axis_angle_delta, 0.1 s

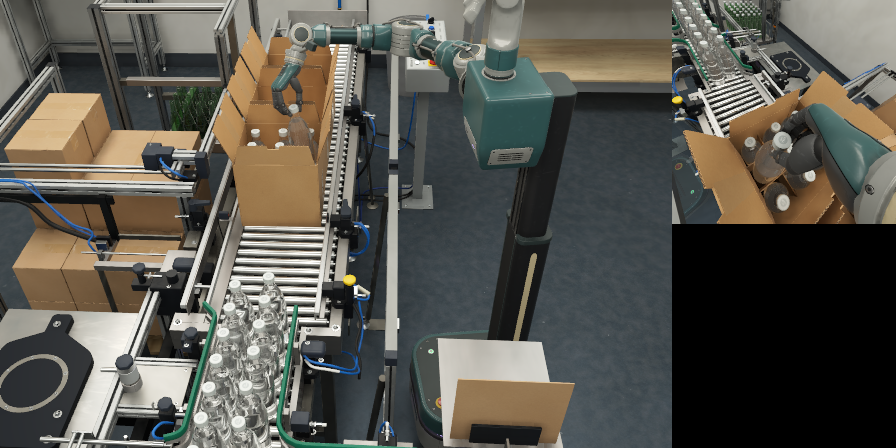R 554 -372 374, -26 30 -92, 88 45 -11, 17, tips 15 32 124, 21 65 126, 3 63 124, -13 60 121, -28 62 110. Base. Camera 522 1422 1436, -3 -76 -65, -100 7 -3

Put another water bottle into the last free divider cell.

position: 0.4 0.0 0.0; gripper: 0.1; thumb: 0.5 2.7 -1.1; index: -0.1 -2.2 -0.8; middle: 0.1 -0.7 -0.3; ring: 0.0 0.0 0.0; little: 0.0 0.0 0.0
base: 0.0 0.0 0.0
